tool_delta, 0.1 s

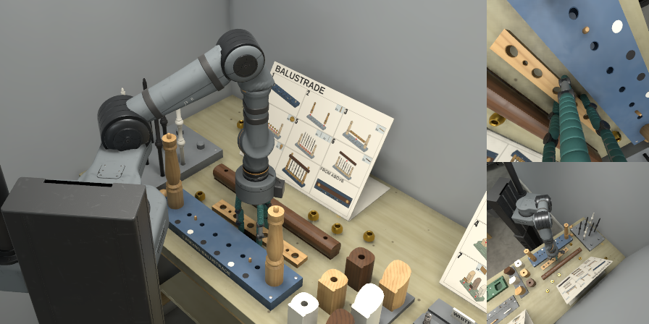R 18 1208 1216, 0 100 0, -70 0 -71, 58. Base. Camera 2083, -1 63 78, 100 1 0

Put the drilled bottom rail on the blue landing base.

R501499498500500500490 B500500500
